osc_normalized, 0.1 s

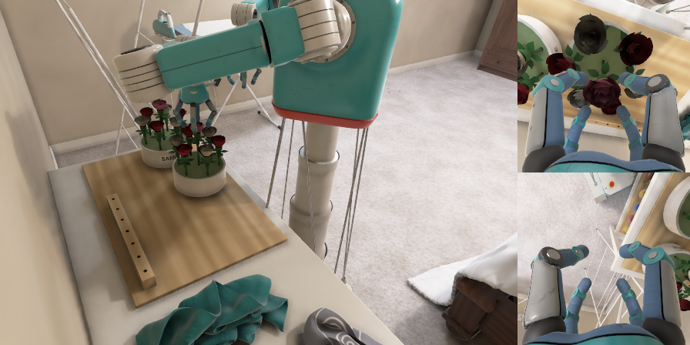R 303 -177 267, 0 0 -100, 93 36 0, 54, tips 0 -33 123, 34 0 123, 0 34 123, -33 0 123. L 363 95 229, 0 0 -100, -95 -30 0, 54, tips 0 34 123, 34 0 122, 0 -34 123, -34 0 123. Base. Camera -41 955 723, 19 -79 -58, -96 -26 4

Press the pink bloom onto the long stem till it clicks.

[0.000, 0.000, 0.000, 0.000, 0.000, 0.000, 0.15, 0.000, 0.000, 0.000, 0.000, 0.000, 0.000, 0.000, 0.000, 0.000, 0.000, 0.000, 0.000, -0.007, 0.022, 0.063, 0.000, 0.000, 0.000, 0.13, 0.000, 0.000, 0.000, -0.001, 0.000, 0.007, 0.000, 0.000, 0.000, 0.000, 0.000, 0.000, 0.000, 0.000, 0.000]
